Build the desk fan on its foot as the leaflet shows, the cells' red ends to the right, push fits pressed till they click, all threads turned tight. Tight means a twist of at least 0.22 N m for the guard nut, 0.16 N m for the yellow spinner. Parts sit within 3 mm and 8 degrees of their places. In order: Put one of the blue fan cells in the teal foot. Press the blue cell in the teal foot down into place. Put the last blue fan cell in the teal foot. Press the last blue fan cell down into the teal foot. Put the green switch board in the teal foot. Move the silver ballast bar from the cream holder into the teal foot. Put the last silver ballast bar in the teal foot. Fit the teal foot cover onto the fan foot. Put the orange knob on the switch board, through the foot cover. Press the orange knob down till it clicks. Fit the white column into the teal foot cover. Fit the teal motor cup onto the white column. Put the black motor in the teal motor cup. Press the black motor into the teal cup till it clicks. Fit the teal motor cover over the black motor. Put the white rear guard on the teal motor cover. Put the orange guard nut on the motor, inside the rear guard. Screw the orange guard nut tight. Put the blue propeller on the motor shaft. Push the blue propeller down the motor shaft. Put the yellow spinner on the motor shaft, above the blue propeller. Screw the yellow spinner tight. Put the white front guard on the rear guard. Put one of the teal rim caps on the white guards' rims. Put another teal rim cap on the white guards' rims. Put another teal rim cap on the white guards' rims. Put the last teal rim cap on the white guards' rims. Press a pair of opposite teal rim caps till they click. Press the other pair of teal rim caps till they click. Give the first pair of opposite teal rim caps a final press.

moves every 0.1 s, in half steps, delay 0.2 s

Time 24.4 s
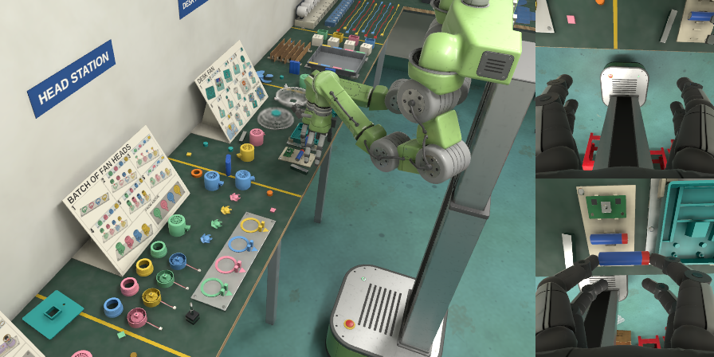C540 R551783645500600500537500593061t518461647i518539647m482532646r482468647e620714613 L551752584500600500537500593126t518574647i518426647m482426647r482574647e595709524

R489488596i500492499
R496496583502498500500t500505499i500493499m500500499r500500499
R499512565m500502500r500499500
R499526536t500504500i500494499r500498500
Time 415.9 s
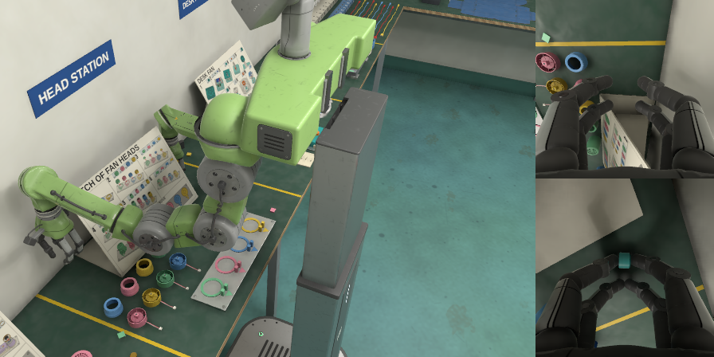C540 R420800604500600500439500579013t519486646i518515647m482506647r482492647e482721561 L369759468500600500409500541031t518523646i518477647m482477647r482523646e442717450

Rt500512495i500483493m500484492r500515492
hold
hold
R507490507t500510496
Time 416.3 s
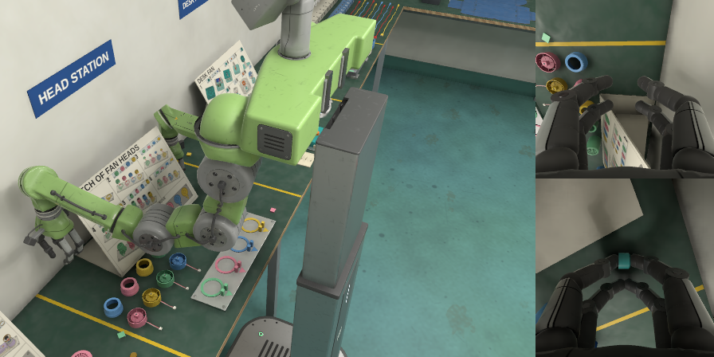C540 R420800604500600500439500579008t519488646i518512646m482505646r482494646e482721561 L369759468500600500409500541031t518523646i518477647m482477647r482523646e442717450

R511482516
R517480528
R525484540
R529486549
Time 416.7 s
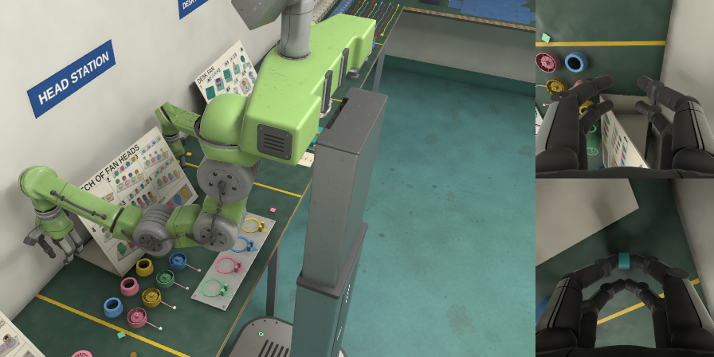C540 R421797607500600500439500579008t519488646i518512646m482505646r482494646e483721562 L369759467500600500409500541031t518523646i518477647m482477647r482523646e442717450

R532488551
R535488550
R534488546
R521490527
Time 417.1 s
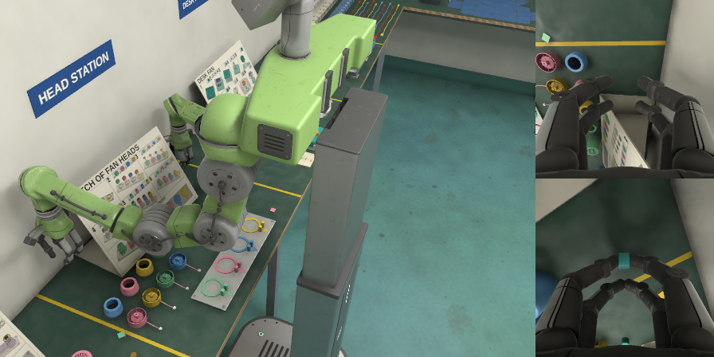C540 R427795618500600500439500579008t519488646i518512646m482505646r482494646e485719567 L369759468500600500409500541031t518523646i518477647m482477647r482523646e442717450

R509494508
hold
hold
R503478496500498500500 L502494498500488500500
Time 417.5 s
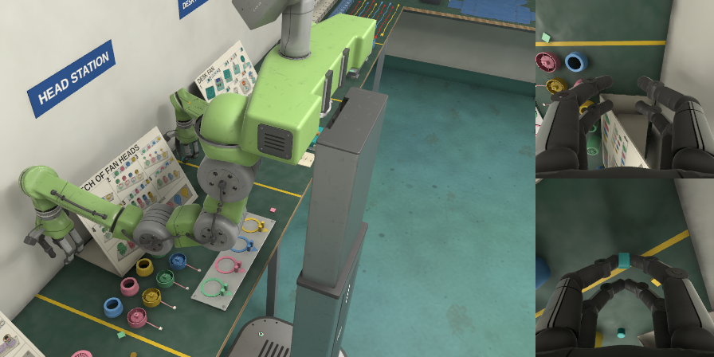C540 R431794623500600500439500579008t519488646i518512646m482505646r482494646e486718570 L369759468500600500409500541031t518523646i518477647m482477647r482523646e442717450

R507456493500496500500 L507490497500476500500
R522438482500492500500 L511488496500462500500
R537428469500488500500 L513488495500450500500
R544424454500486500500 L515490495500444500500
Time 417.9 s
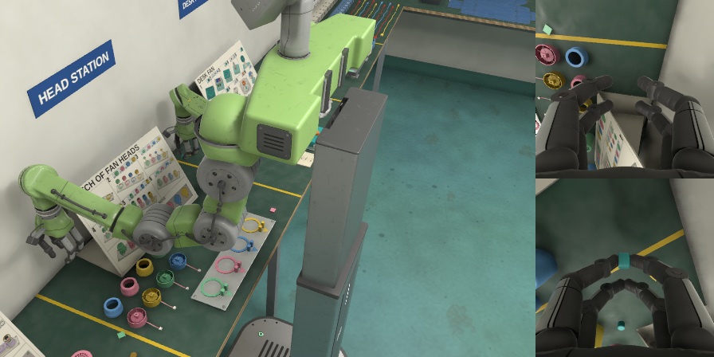C540 R432787622500600500437500577008t519488646i518512646m482505646r482494646e487718569 L370758467500600500404500529031t518523646i518477647m482477647r482523646e442717450

R542424443500486498500 L515492495500442500500
R528420440498486498500 L513492496502442500500
R512414441498488498500 L511490496502442500500
R497412446498492498500 L511492496500442498500
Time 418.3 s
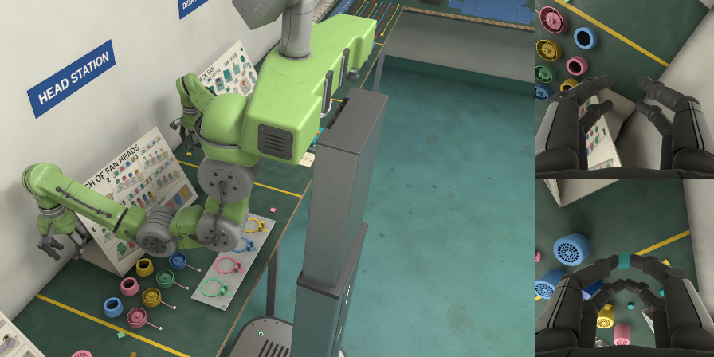C540 R439773613499600501430498572008t519488646i518512646m482505646r482494646e496722560 L372756467499600500400499492031t518523646i518477647m482477647r482523646e444718450

R486412448 L511492496500442498500
R481422453 L513490498500442500500
R480434459 L513490496500440500500
R485452464 L513488496500442500500
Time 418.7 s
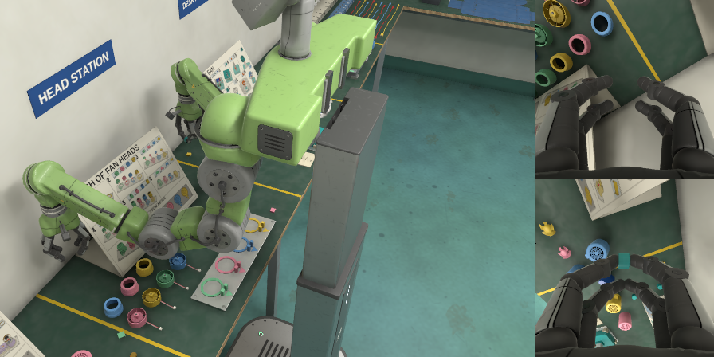C540 R439752600499600501426499567008t519488646i518512646m482505646r482494646e497716555 L375754466499600501417500445031t518523646i518477647m482477647r482523646e445719449

R489468471 L513488496500444500500
R495484485 L513488498500448498500
L513490498500454498500
L511492498500464500500
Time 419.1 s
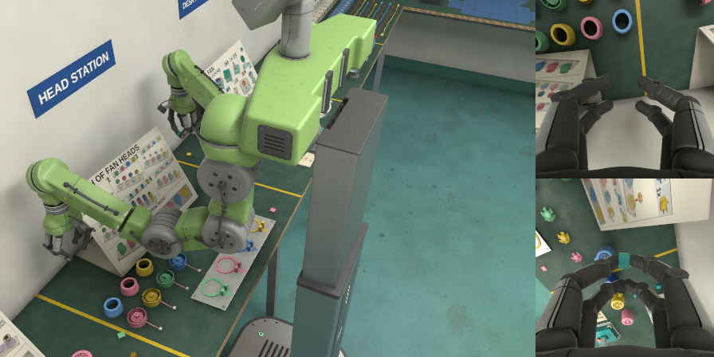C540 R435743593500600501426499567008t519488646i518512646m482505646r482494646e495709553 L377752466499600500448500414031t518523646i518477647m482477647r482523646e447718449

L509494498500476500500
L507496497500488500500
L505498497500496500500
L502498498
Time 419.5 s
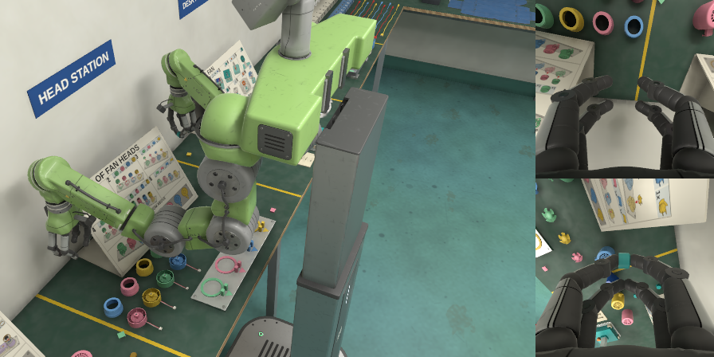C540 R435743593500600500426500567008t519488646i518512646m482505646r482494646e495708553 L379750465500600500470500404031t518523646i518477647m482477647r482523646e449716449

R502498498
hold
hold
L502498500
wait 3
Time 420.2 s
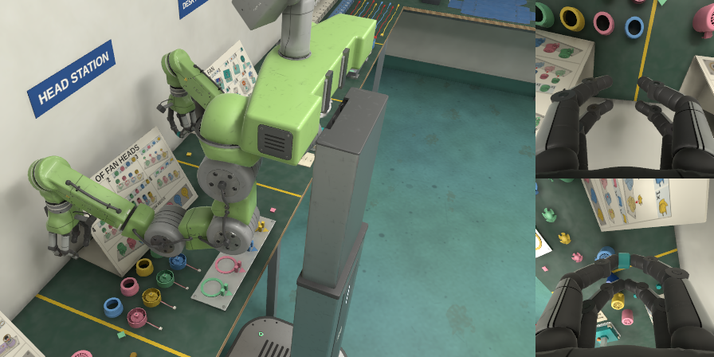C540 R435743593500600500426500567008t519488646i518512646m482505646r482494646e495708553 L379750465500600500471500404031t518523646i518477647m482477647r482523646e449716449

B499498500
B495494500
B489488501
B483481501
B477474501
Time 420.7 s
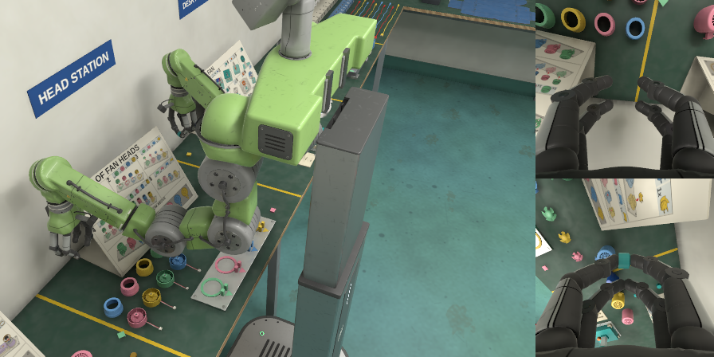C540 R436743594500600500426500567008t519488646i518512646m482505646r482494646e496708553 L380751466500600500471500404031t518523646i518477647m482477647r482523646e450716449

B472468501
Rt500511495i500485494 B468463502
B464460502
B461456502
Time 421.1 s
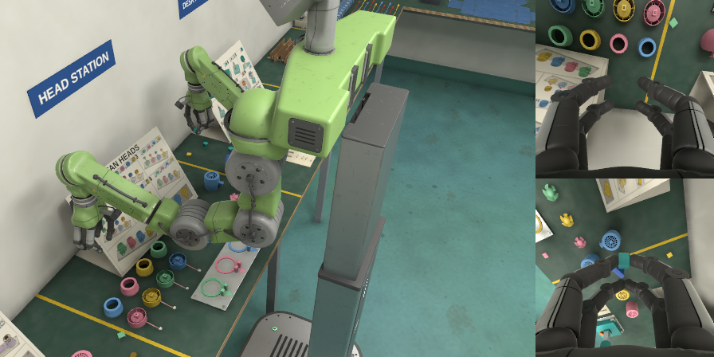C540 R451742601500600500426500567008t519488646i518512646m482505646r482494646e509708559 L396750472500600500471500404031t518523646i518477647m482477647r482523646e464716455

B458452502
B456450503
B455449503
B455448502
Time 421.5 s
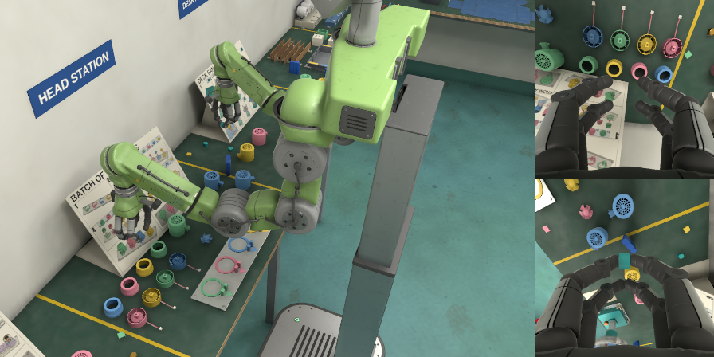C540 R474743611500600500425500566008t519488646i518513646m482505646r482494646e532708570 L420751483500600500472500404031t518523646i518477647m482477647r482523646e487716465

B455448502
B456450502
B458453502
B460455502
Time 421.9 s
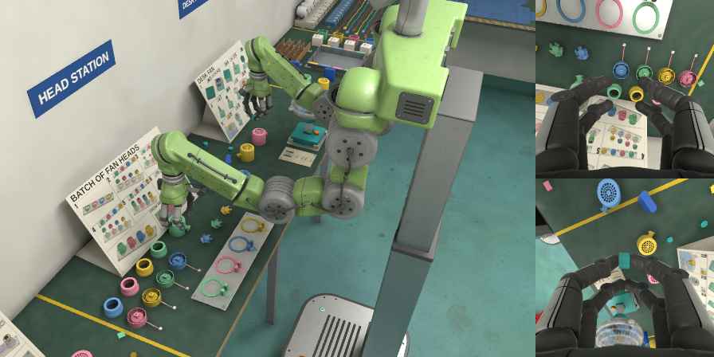C540 R502743624500600500425500566008t519488646i518513646m482505646r482494646e558708583 L448750495500600500473500404031t518523646i518477647m482477647r482523646e515716478

B463458502
B467462502
B472468502
B476474501
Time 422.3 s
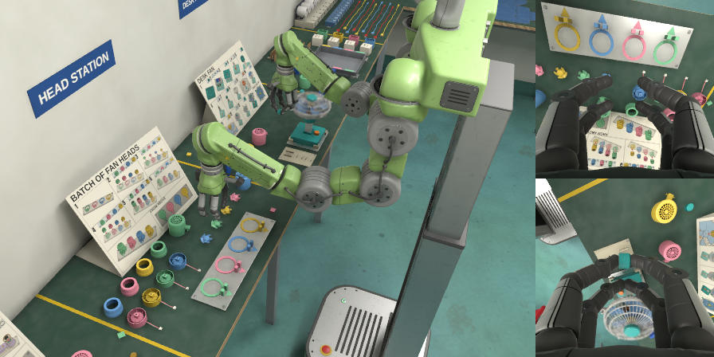C540 R524743635500600500424500565008t519488646i518513646m482505646r482494646e582708594 L471750506500600500473500404031t518523646i518477647m482477647r482523646e539716489

B482480501
B487485501
B493492500
hold
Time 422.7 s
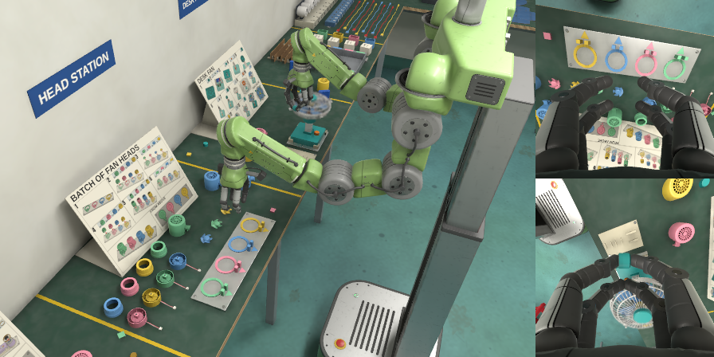C540 R537743641500600500424500565008t519488646i518513646m482505646r482494646e596708601 L485750512499600500474500403031t518523646i518477647m482477647r482523646e554716496

hold
hold
hold
hold
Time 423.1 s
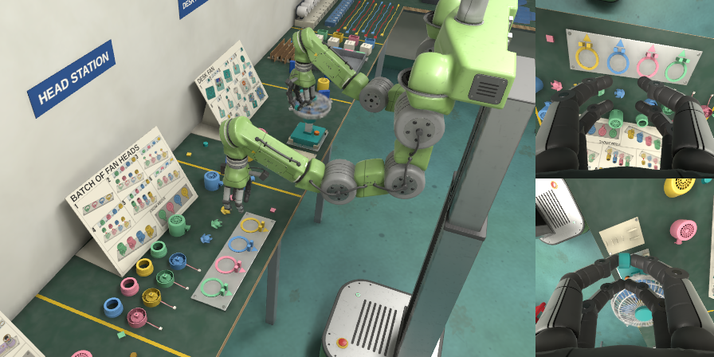C540 R538743642500600500424500565008t519488646i518513646m482505646r482494646e598708602 L485750512500600500474500403031t518523646i518477647m482477647r482523646e556716497

hold
hold
hold
hold
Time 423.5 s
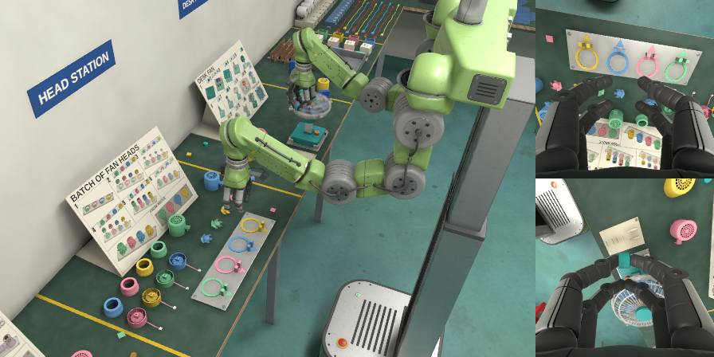C540 R538743642500600500424500565008t519488646i518513646m482505646r482494646e599708602 L486750512500600500474500404031t518523646i518477647m482477647r482523646e556716497

hold
R502506498e498508502 L502508498e498508500
R504522499e498524502 L504522499e498524500
R504538499e498540502 L504538499e498540502
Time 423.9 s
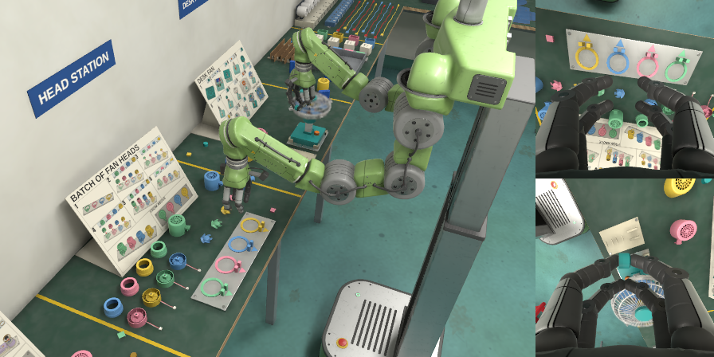C540 R538743642500600500424500565008t519488646i518513646m482505646r482494646e599708602 L486751512500600500474500403031t518523646i518477647m482477647r482523646e556716497

R502548500e498548502 L502546500e498548502
R500550500e498550502 L500548500e496550501
R500544500e498544502 L500544498e498544502
R502532498e498534502 L502532498e498534500
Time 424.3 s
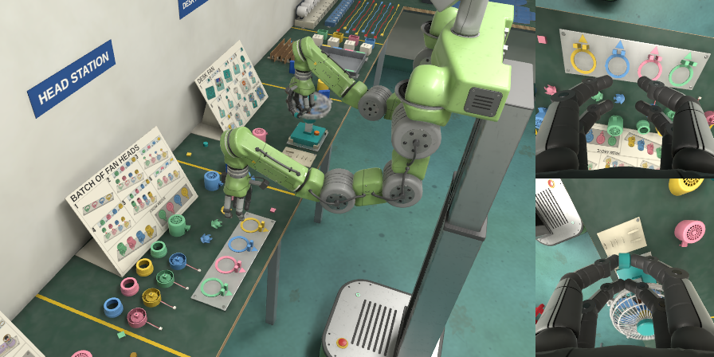C540 R538752642500600500424500565008t519488646i518513646m482505646r482494646e599716602 L486760512500600500474500403031t518523646i518477647m482477647r482523646e557724497

R504514499e500520502 L502516498e498520502
R504502499
hold
hold
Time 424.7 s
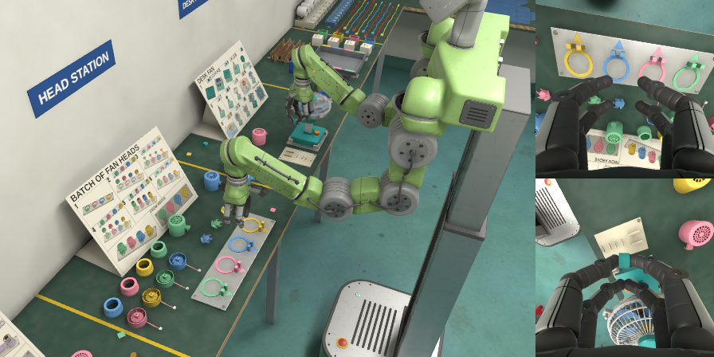C540 R538758642500600500424500565008t519488646i518513646m482505646r482494646e599723602 L486766512500600500474500404031t518523646i518477647m482477647r482523646e556731497

hold
R491512486
R481526472e492518490
R471546460e493524484
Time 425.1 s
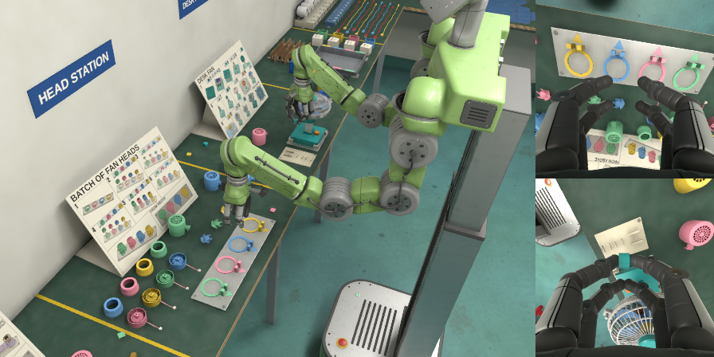C540 R538758641500600500424500565008t519488646i518513646m482505646r482494646e599723602 L486766512500600500474500403031t518523646i518477647m482477647r482523646e556731497

R465566450500498500500e492528480
R460574445500488500500e488532479
R457574440500480502500
R453572438500474502500
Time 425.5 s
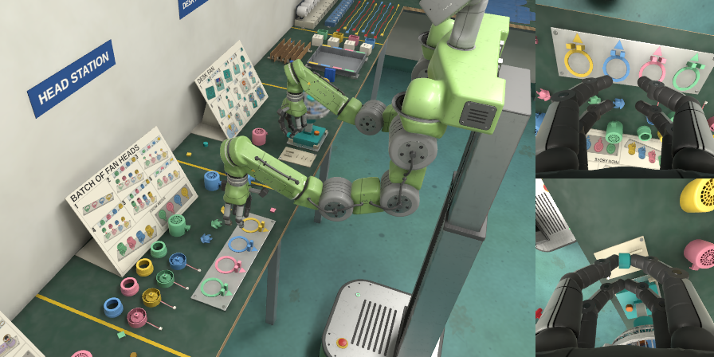C540 R532768633501600500424500564008t519488646i518513646m482505646r482494646e597728599 L486766512500600500474500403031t518523646i518477647m482477647r482523646e556731497

R453570438500472502500
R458566443500474502500
R469558453499480504500
R483548472499488504500
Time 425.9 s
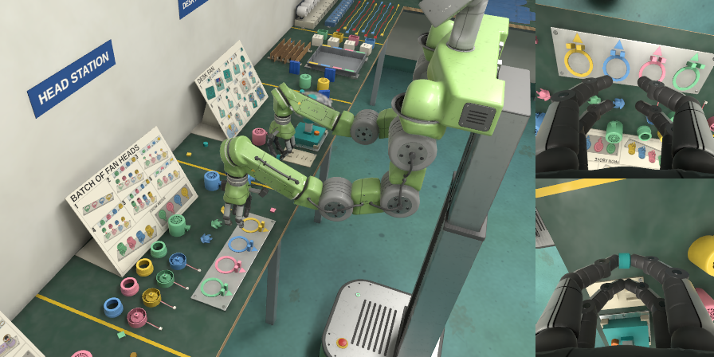C540 R520787619501600500412501548008t519488646i518513646m482505646r482494646e593735595 L486766512500600500474500403031t518523646i518477647m482477647r482523646e556731497

R494538491500494502500
R500522500
hold
hold
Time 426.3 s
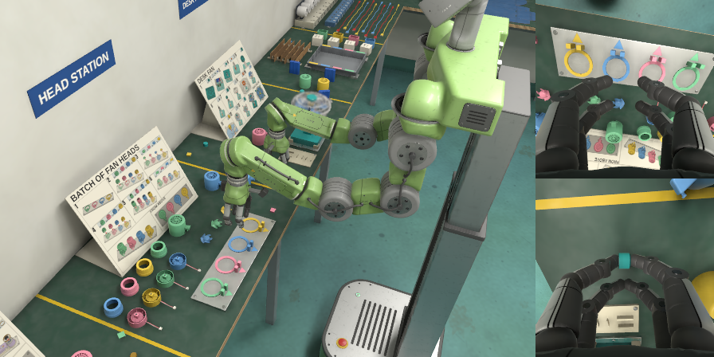C540 R516797614500600500409500540008t519488646i518513646m482505646r482494646e591738593 L486766512500600500474500403031t518523646i518477647m482477647r482523646e556731497

hold
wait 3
R502500502
hold
hold
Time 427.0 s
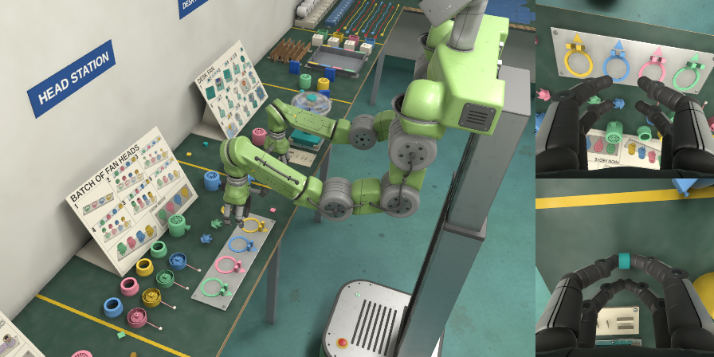C540 R517797614500600500409500540008t519488646i518513646m482505646r482494646e591739593 L486766512500600500474500403031t518523646i518477647m482477647r482523646e556731497

hold
R502508498
R502516498
R502514498
R502508500t500507497i500488495m500489495r500511495
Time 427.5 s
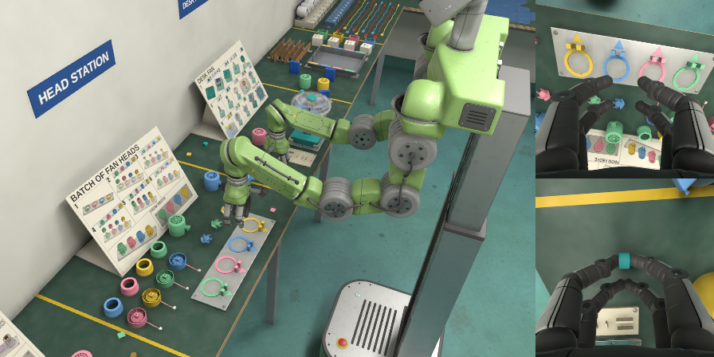C540 R517798614500600500409500540008t519488646i518513646m482505646r482494646e591739593 L486766512500600500474500403031t518523646i518477647m482477647r482523646e556731497

R504504501t500503499i500496498m500496498r500504498
Rt500499500i500501500m500501500r500499500
R502502500t500499500m500501500r500499500
Rt500498500i500502500m500502500r500498500
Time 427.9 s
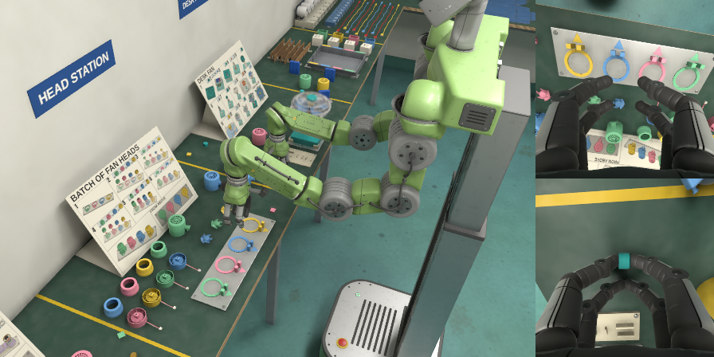C540 R517800614500600500409500540009t519488646i518513646m482505646r482494646e591740593 L486766512500600500474500403031t518523646i518477647m482477647r482523646e556731497

Rt500498500i500502500m500502500r500498500
Rt500494500i500506500m500507500r500493500
Rt500492500i500507500m500513500r500488500
Rt500495500i500505500m500512500
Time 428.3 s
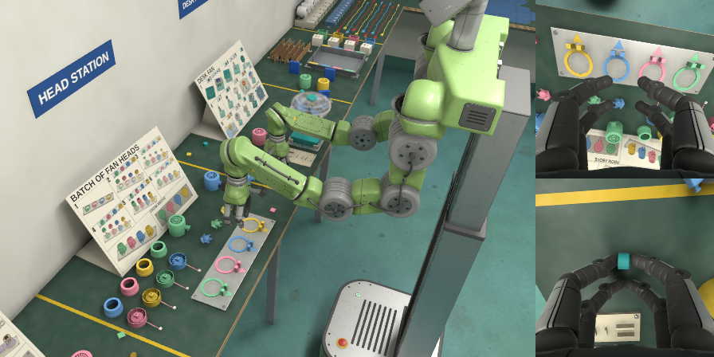C540 R517801614500600500409500540013t519486646i518515646m482507646r482492646e591740593 L486766512500600500474500403031t518523646i518477647m482477647r482523646e556731497

Rm500509500
hold
hold
Rr500499500
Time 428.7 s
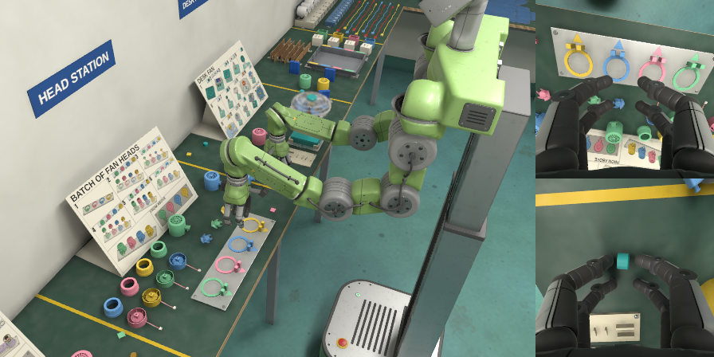C540 R517801614500600500409500540026t519479646i518521646m482518646r482481646e591740593 L486766512500600500474500403031t518523646i518477647m482477647r482523646e556731497

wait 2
R502476500
R502458500500496500500
R502460500500478500500
R504472499500460500500t500496500i500504500m500504500r500496500
